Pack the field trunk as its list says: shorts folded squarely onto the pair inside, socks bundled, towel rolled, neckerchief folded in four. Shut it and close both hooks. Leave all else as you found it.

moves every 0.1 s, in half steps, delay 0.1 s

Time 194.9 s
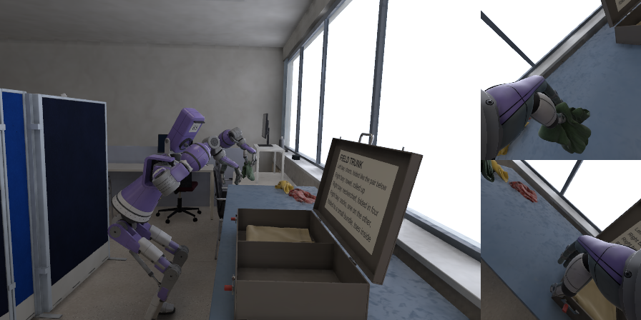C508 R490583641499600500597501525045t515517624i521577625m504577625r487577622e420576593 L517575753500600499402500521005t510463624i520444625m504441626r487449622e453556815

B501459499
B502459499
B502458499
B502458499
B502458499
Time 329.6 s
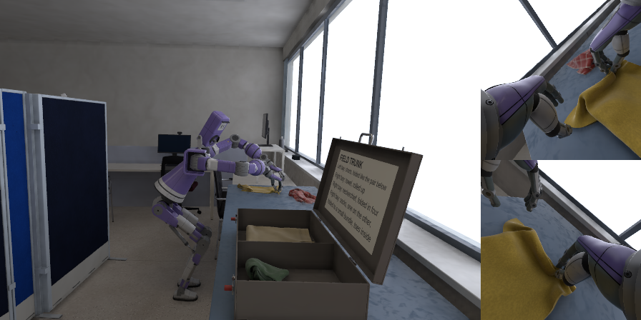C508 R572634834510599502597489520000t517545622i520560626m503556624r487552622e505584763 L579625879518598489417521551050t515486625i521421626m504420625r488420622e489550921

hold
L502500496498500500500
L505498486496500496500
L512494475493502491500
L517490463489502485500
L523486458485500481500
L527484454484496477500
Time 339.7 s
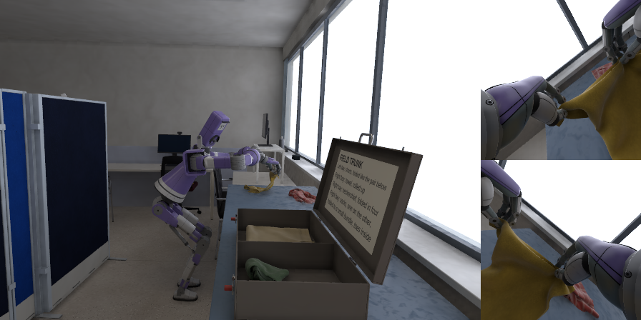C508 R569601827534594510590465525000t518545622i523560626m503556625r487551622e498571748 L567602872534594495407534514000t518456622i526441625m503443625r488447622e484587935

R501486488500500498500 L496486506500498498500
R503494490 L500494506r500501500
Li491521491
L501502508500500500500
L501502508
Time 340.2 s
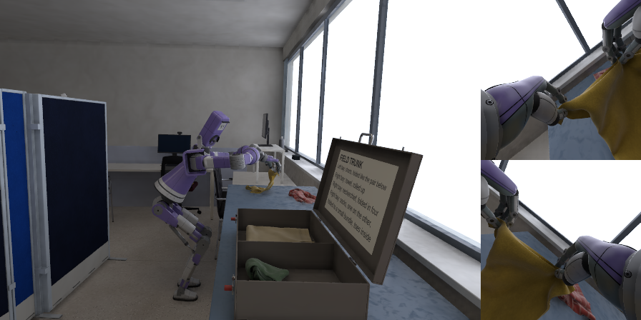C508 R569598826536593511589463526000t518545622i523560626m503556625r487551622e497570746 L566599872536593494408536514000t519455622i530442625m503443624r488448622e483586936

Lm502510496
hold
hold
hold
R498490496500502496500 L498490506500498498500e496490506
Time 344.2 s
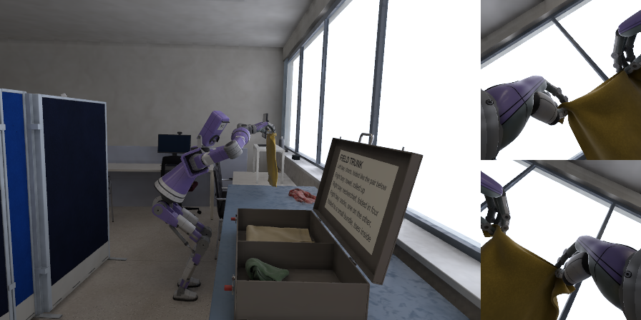C508 R559526825582553522551415514000t518546622i523561627m503557625r487551622e490551743 L556526871584553488447585508000t519453622i531442626m504444625r488449622e483567936

hold
hold
hold
hold
hold
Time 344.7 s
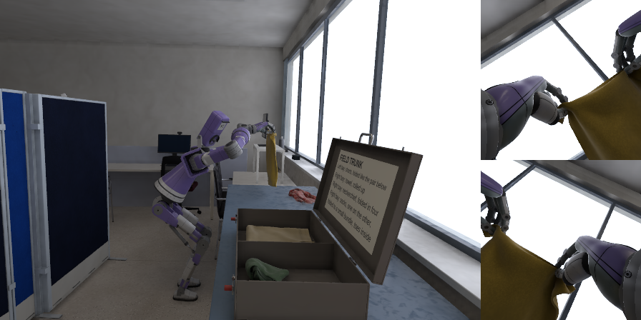C508 R559526825582553522551415514000t518546622i523561627m503557625r487551622e490551743 L556526871584553488447585508000t519453622i531442626m504444625r488449622e483567936

hold
hold
hold
hold
hold
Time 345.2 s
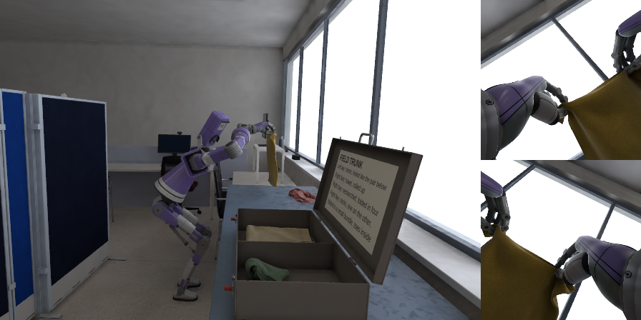C508 R559526825582553522551415514000t518546622i523561627m503557625r487551622e490551743 L556526871584553488447585508000t519453622i531442626m504444625r488449622e483567936

hold
hold
hold
hold
hold
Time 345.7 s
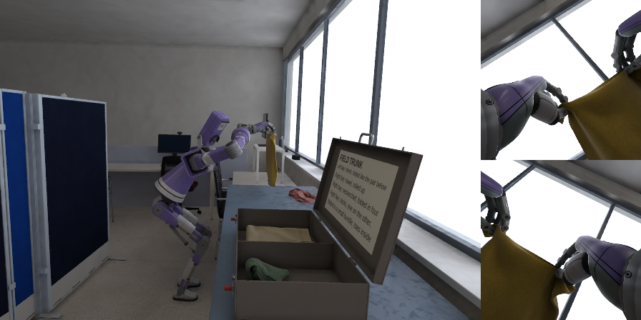C508 R559526825582553522551415514000t518546622i523561627m503557625r487551622e490551743 L556526871584553488447585508000t519453622i531442626m504444625r488449622e483567936

hold
hold
hold
hold
hold
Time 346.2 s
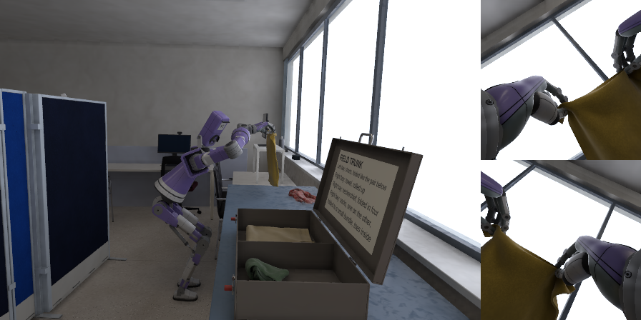C508 R559526825582553522551415514000t518546622i523561627m503557625r487551622e490551743 L556526871584553488447585508000t519453622i531442626m504444625r488449622e483567936

hold
hold
hold
hold
hold
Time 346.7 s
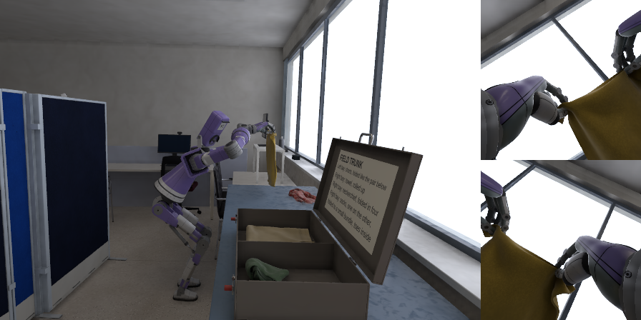C508 R559526825582553522551415514000t518546622i523561627m503557625r487551622e490551743 L556526871584553488447585508000t519453622i531442626m504444625r488449622e483567936

hold
hold
hold
hold
hold
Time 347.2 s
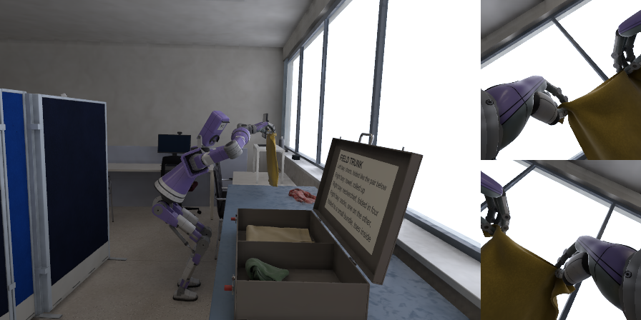C508 R559526825582553522551415514000t518546622i523561627m503557625r487551622e490551743 L556526871584553488447585508000t519453622i531442626m504444625r488449622e483567936

hold
hold
hold
hold
hold
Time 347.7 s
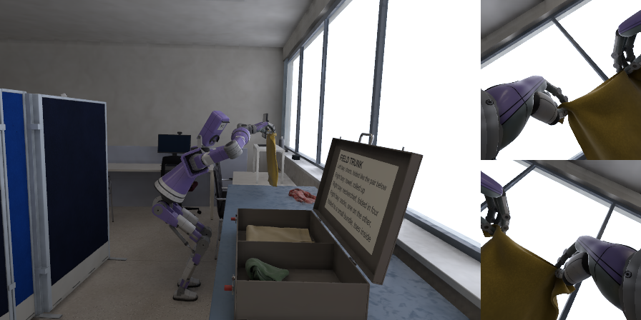C508 R559526825582553522551415514000t518546622i523561627m503557625r487551622e490551743 L556526871584553488447585508000t519453622i531442626m504444625r488449622e483567936

hold
hold
hold
hold
hold
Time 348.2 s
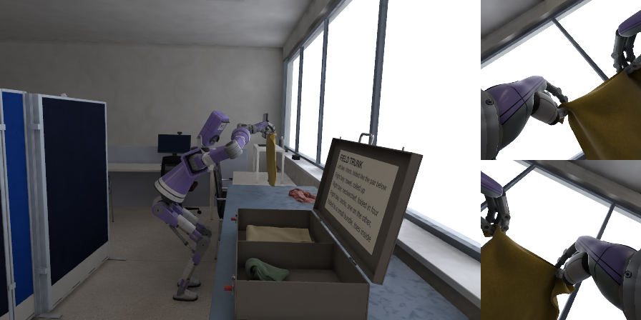C508 R559526825582553522551415514000t518546622i523561627m503557625r487551622e490551743 L556526871584553488447585508000t519453622i531442626m504444625r488449622e483567936

hold
hold
hold
hold
hold
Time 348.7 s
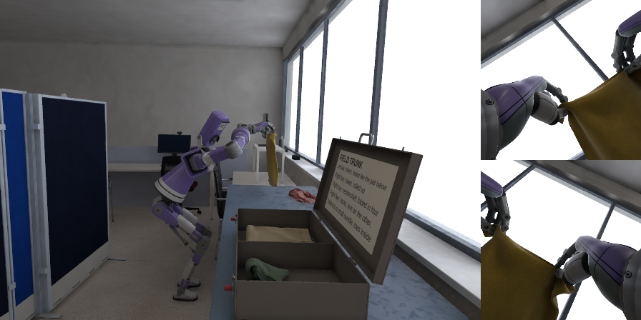C508 R559526825582553522551415514000t518546622i523561627m503557625r487551622e490551743 L556526871584553488447585508000t519453622i531442626m504444625r488449622e483567936

hold
hold
hold
B500498500
B499496500
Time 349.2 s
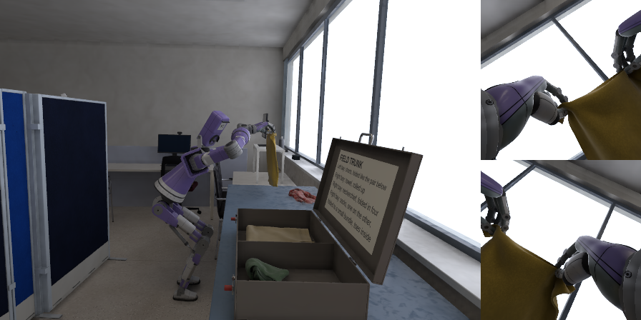C508 R559526825582553522551415514000t518546622i523561627m503557625r487551622e490551743 L556526871584553488447585508000t519453622i531442626m504444625r488449622e483567936

B498494500
B498491500
B497489500
B497487500
B496484500
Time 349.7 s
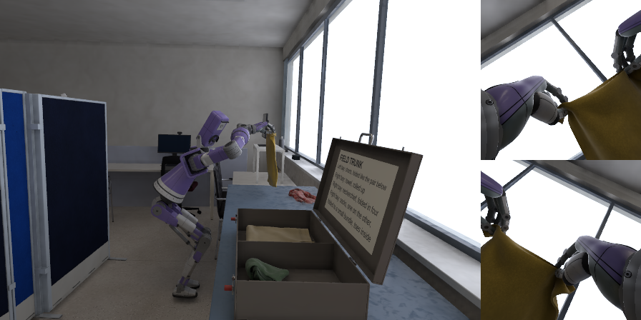C508 R558526821582553522551415514000t518546622i523561627m503557625r487551622e489551739 L555526866584553488447585508000t519453622i531442626m504444625r488449622e482567932

B496482500
B495480500
B495478500
B494476500
B494474500
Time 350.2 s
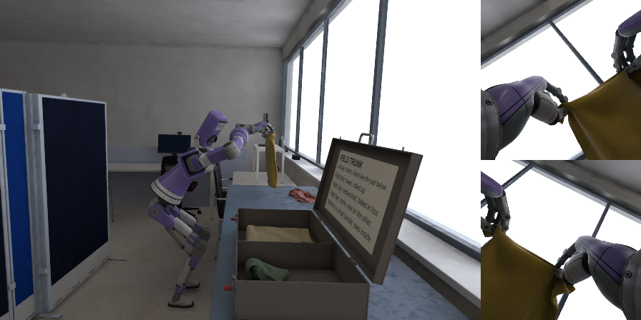C508 R556526810582553522551415514000t518546622i523561627m503557625r487551622e487551730 L553526856584553488447585508000t519453622i531442626m504444625r488449622e480567922

B494473500
B493471500
B493470500
B492468501
B492466501
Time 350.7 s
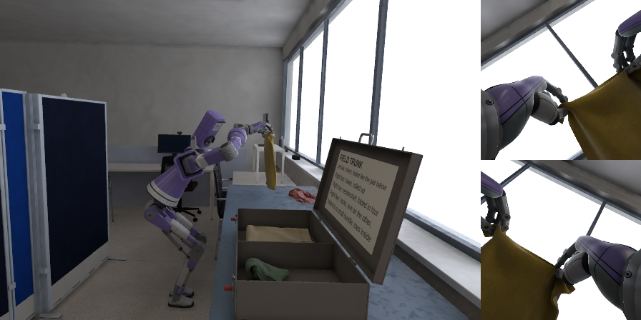C508 R552526795582553522551415514000t518546622i523561627m503557625r487551622e484551715 L549526840584553488447585508000t519453622i531442626m504444625r488449622e476567907

B491465500
B491464500
B491462500
B491461500
B491460500
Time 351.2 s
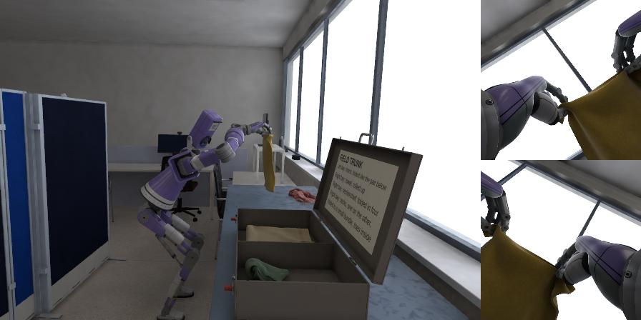C508 R548526776582553522551415514000t518546622i523561627m503557625r487551622e480551696 L545526821584553488447585508000t519453622i531442626m504444625r488449622e472567888

B491460500
B490460500
B490459500
B490459500
B490459500
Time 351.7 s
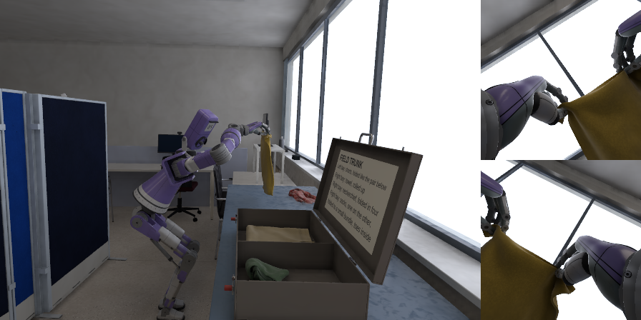C508 R543526754582553522551415514000t518546622i523561627m503557625r487551622e475551674 L540526800584553488447585508000t519453622i531442626m504444625r488449622e467567867

B490459500
B490459501
B490459501
B490459500
B491460500
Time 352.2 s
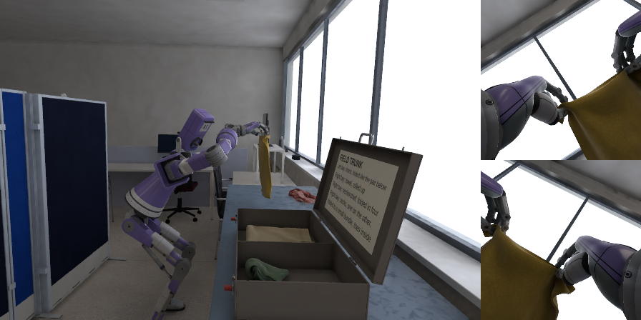C508 R538526732582553523551415514000t518546622i523561627m503557625r487551622e470551652 L535526778584553488447585508000t519453622i531442626m504444625r488449622e462567845

B491460500
B491461500
B491461500
B491462500
B491464500
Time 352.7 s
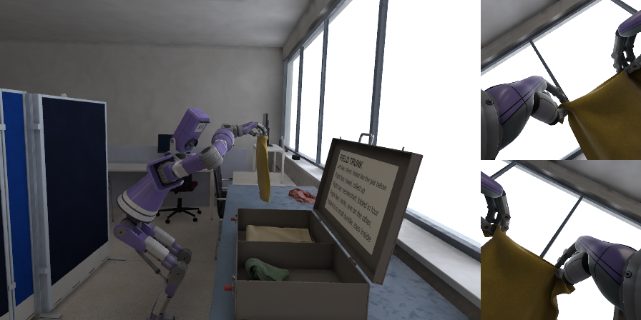C508 R534526711582553523551415514000t518546622i523561627m503557625r487551622e466551631 L531526757584553488447585508000t519453622i531442626m504444625r488449622e458567824

B492466500
B492467500
B492469500
B493470500
B493471500
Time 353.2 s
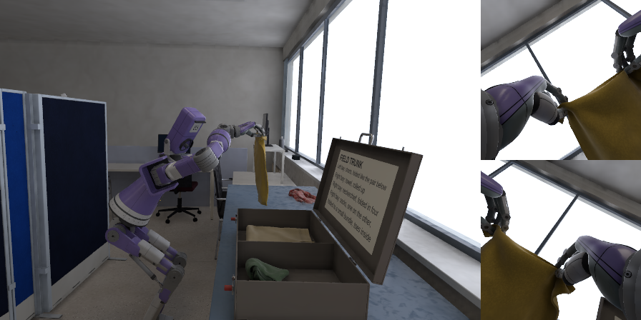C508 R530526694582553523551415514000t518546622i523561627m503557625r487551622e462551613 L527526739584553488447585508000t519453622i531442626m504444625r488449622e454567806

B494474500
B494476500
B495478501
B495479501
B496481500
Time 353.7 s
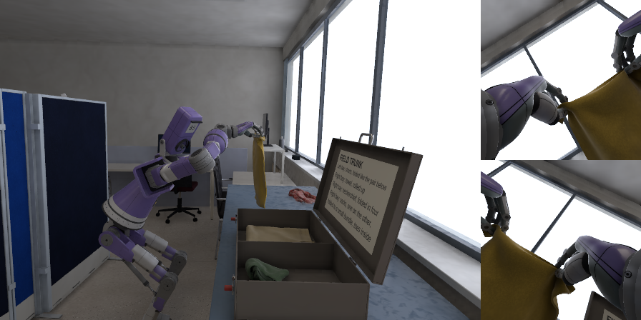C508 R527526681582553523551415514000t518546622i523561627m503557625r487551622e459551599 L524526726584553489447585508000t519453622i531442626m504444625r488449622e451567792

B496484500
B496486500
B497488500
B498490500
B498493500
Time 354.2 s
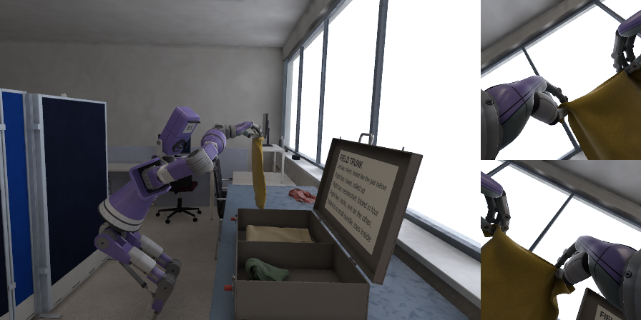C508 R525526673582553523551415514000t518546622i523561627m503557625r487551622e457551591 L522526718584553489447585508000t519453622i531442626m504444625r488449622e449567783

B499495500
hold
hold
hold
hold
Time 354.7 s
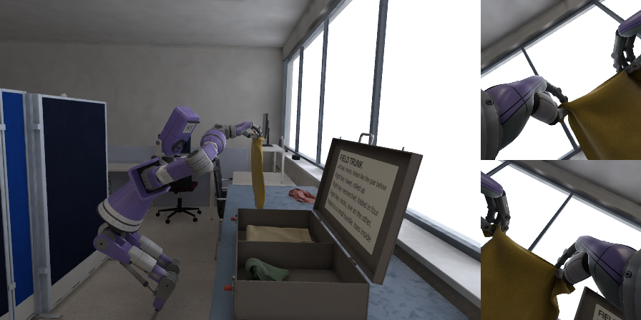C508 R526526671582553523551415514000t518546622i523561627m503557625r487551622e457551589 L522526716584553489447585508000t519453622i531442626m504444625r488449622e449567781

hold
hold
hold
R500500500 L500500500
hold
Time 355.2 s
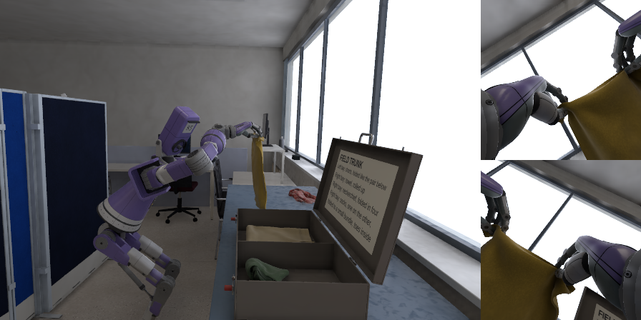C508 R525526671582553523551415514000t518546622i523561627m503557625r487551622e457551589 L522526717584553489447585508000t519453622i531442626m504444625r488449622e449567781

hold
hold
hold
hold
hold
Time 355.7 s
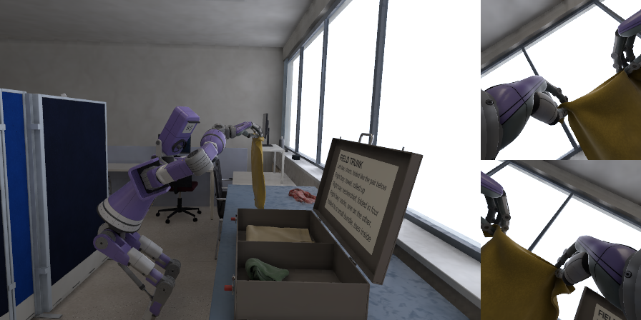C508 R525526671582553523551415514000t518546622i523561627m503557625r487551622e457551589 L522526716584553489447585508000t519453622i531442626m504444625r488449622e449567781

hold
hold
hold
hold
hold
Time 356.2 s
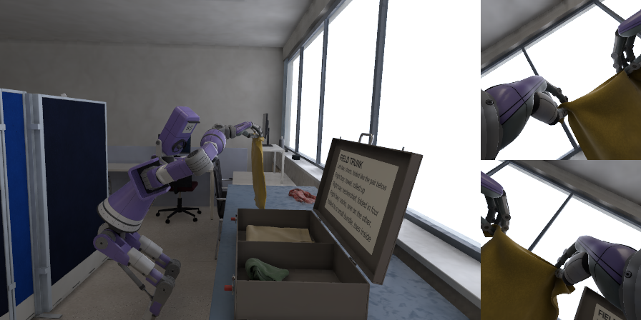C508 R525526671582553523551415514000t518546622i523561627m503557625r487551622e457551589 L522526716584553489447584508000t519453622i531442626m504444625r488449622e449567781

hold
hold
hold
hold
hold
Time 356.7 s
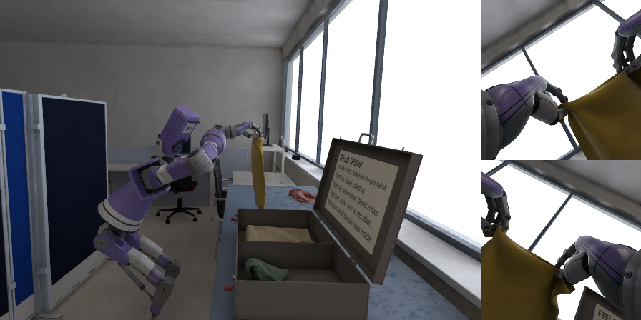C508 R525526671582553523551415514000t518546622i523561627m503557625r487551622e457551589 L522526716584554489447584508000t519453622i531442626m504444625r488449622e449567781

hold
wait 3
R510500497498500500500 L510500499
R523500494498502498500 L523500494502500498500
R537500491496504498500 L539500489504498498500
R547498489494506498500 L549500488506496498500
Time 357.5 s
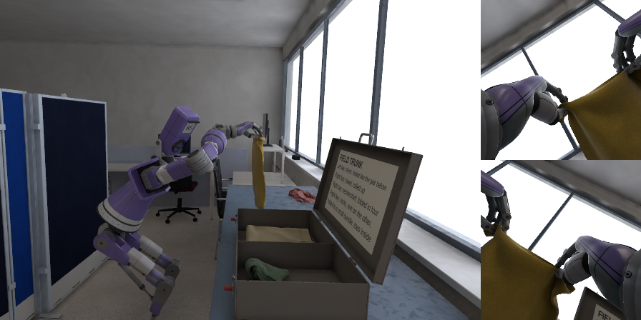C508 R527526671582553522551415514000t518546622i523561627m503557626r487551622e457552589 L524526716584553489447585508000t519453622i531442626m504444625r488449622e450567780

R555496488492508497500 L557498484508496497500
R559498486492508497500e507496515 L563496483508496497500
R561498484492508495500 L566498481506496496500
R563496485492508495500e505502510 L566496481506496496500e525490462
R563498485492508495500 L568498481508498497500
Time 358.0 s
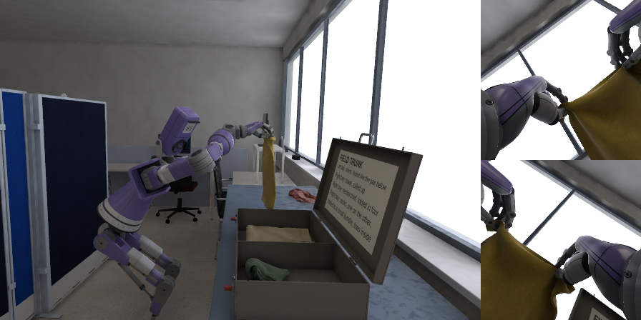C508 R542525667584552513550415516000t518546622i523561627m503557626r487551622e460551593 L540525712585552495448585511000t519453622i531442625m504444625r488449622e457566771

R563498487492510495500i497473488 L567496483508498497500
R563500489492510497500 L565500485508496497500
R567502491494508496500 L567502487506496496500
R567504491496504496500 L567504491504498496500
R565508495e515504535 L569506495e517494459
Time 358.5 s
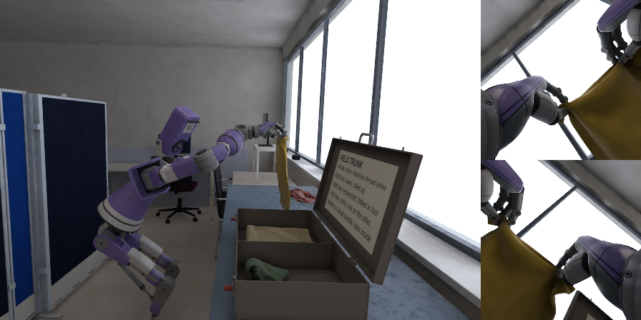C508 R559525663586551503549415518000t516547622i520561627m502557626r487551622e464552601 L557525708586551501450585516000t519453622i531442625m504444625r488449622e464563759

R564508499e513502539 L566508499500500496500e513492459
R566510499500500496500e519508547 L566510501
R568512501e518508555 L568512503500500496500
R566512501500502496500e517506563 L566512503500500496500
R558510500e513506565 L558510502500500496500
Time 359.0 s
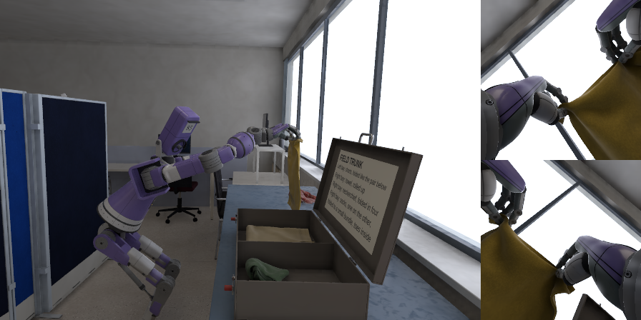C508 R577527663587549502548414519000t516547622i520561627m502557626r487551622e468553613 L575527707587549502451586516000t519453622i531442625m504444625r488449622e468561747

R550508502500500496500e507502565 L550508502
R536506501 L536506501
R524502500 L524502502
L512500501500500498500
R504498500
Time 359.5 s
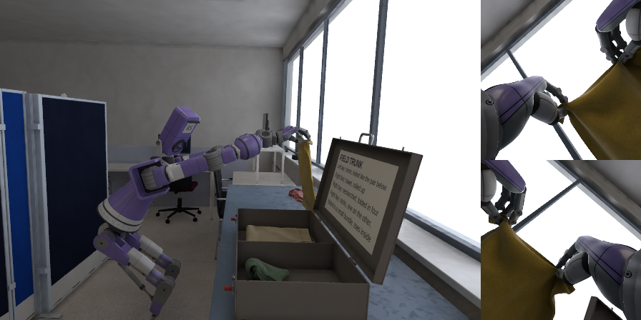C508 R588530663588548502546413519000t516547622i520561627m502557626r487551622e470553628 L587530707588548502453586516000t519453622i531442625m504444625r488449622e469558734

L500500502
hold
hold
hold
hold
